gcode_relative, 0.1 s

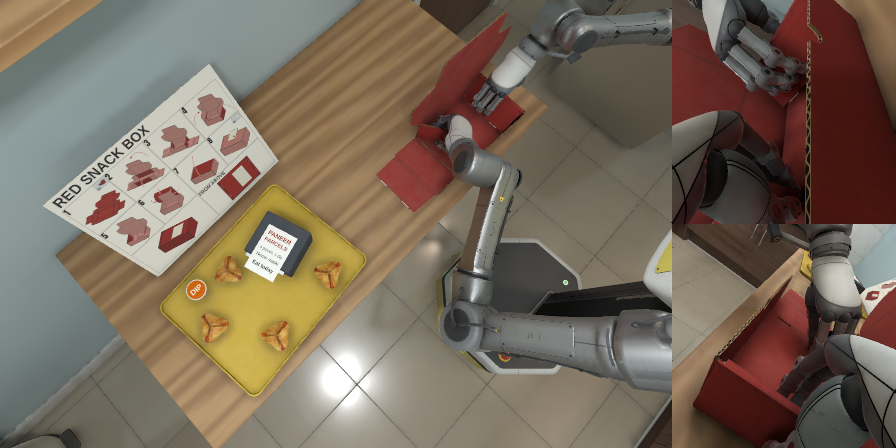R 564 -139 36, 0 3 -100, 7 100 3, 36, tips 15 27 134, 25 79 135, 6 80 135, -11 85 131. L 601 36 20, 45 5 -89, -41 90 -15, 0, tips 18 -44 133, 24 -59 134, 6 -59 134, -12 -58 131. Base. Camera 460 568 939, 18 -18 -97, -71 -71 0

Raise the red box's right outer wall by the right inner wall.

T1 G91 G1 X0.9 Y-1.9 Z-1.8 A-0.4 B-0.3 C0.3 S30.5
T1 M100 (thumb) 0.1 1.0 0.1
T1 M100 (middle) 0.0 -1.2 -0.1
